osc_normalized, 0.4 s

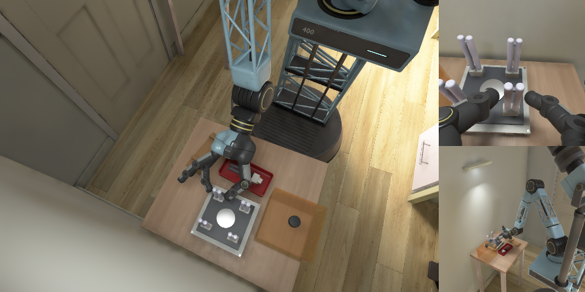R 712 -66 121, 80 8 -60, 10 -99 1, 35, tips 0 -30 176, 30 105 171, 0 28 178, -30 105 171. Camera 839 55 783, -33 -26 -91, -51 86 -6

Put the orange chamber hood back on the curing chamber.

[-0.007, 0.097, 0.312, 0.004, 0.012, -0.002, 0.31, 0.000, -0.025, 0.000, 0.000, 0.060, -0.047, 0.000, 0.018, -0.001, 0.000, 0.060, -0.047]
